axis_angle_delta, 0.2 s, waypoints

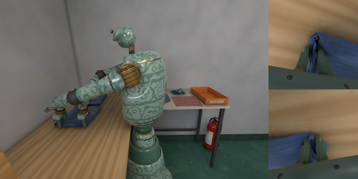R 442 57 818, 12 -12 -99, -5 99 -13, 13. L 632 70 820, 25 -10 -96, 5 -99 12, 20. Base. Camera -29 863 1357, 10 -95 -31, -100 -9 -4

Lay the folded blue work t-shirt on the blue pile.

right position: 0.1 -0.2 0.0; rotation: -0.85 0.53 -0.03 0.6; gripper: 0.7
left position: 0.1 -0.2 -0.2; rotation: -0.97 0.00 0.25 0.5; gripper: 0.6
base: 0.0 0.0 0.0
